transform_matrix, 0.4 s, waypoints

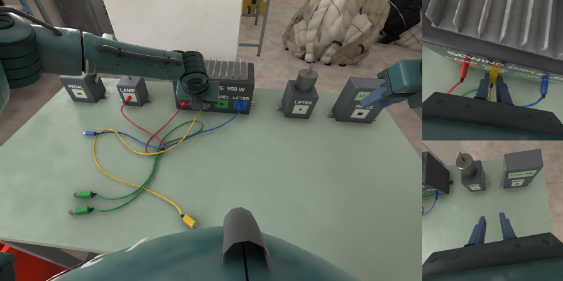R 497 -296 1008, 50 7 -86, 15 -99 0, 30. L 618 101 866, 50 -1 -86, 1 -100 1, 16. Base. Head 7 48. Camera 107 10 1275, 66 8 -74, 12 -99 0
right matrix: 0.854 0.150 0.498 0.497 0.132 -0.989 0.072 -0.296 0.503 0.004 -0.864 1.008; gripper: 0.030
left matrix: 0.864 0.013 0.504 0.618 0.018 -1.000 -0.005 0.101 0.504 0.013 -0.864 0.866; gripper: 0.016
base: 0.000 0.000 0.000
head: 0.122 0.839

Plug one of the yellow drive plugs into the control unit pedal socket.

left matrix: 0.864 0.014 0.503 0.617 0.018 -1.000 -0.004 0.100 0.503 0.013 -0.864 0.866; gripper: 0.028
